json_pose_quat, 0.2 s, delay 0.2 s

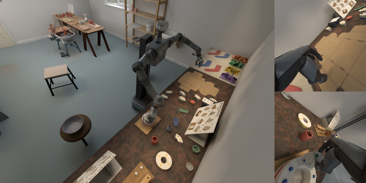R 422 -685 879, -25 -23 -94, 43 -90 11, 15, tips 16 24 123, 25 66 125, 6 45 64, -14 43 57. L 517 540 907, 3 -4 -100, -90 44 -5, 31, tips 16 -14 123, 26 -78 125, 6 -44 75, -13 -40 66. Base. Camera 631 -1237 1859, -39 57 -72, 80 59 4
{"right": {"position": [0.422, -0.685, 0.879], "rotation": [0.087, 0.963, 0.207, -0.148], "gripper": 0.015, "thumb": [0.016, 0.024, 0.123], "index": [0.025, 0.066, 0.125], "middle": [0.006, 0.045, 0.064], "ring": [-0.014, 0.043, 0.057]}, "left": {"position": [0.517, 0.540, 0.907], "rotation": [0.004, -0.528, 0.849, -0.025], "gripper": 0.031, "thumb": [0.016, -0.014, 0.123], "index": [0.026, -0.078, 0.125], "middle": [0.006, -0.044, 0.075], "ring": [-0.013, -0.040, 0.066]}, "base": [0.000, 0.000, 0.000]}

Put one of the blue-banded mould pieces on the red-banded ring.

{"right": {"position": [0.420, -0.680, 0.870], "rotation": [0.086, 0.958, 0.226, -0.156], "gripper": 0.000, "thumb": [0.020, 0.045, 0.117], "index": [0.023, 0.044, 0.117], "ring": [-0.013, 0.043, 0.057]}, "left": {"thumb": [0.016, -0.013, 0.123], "index": [0.026, -0.079, 0.125], "middle": [0.006, -0.044, 0.074]}}
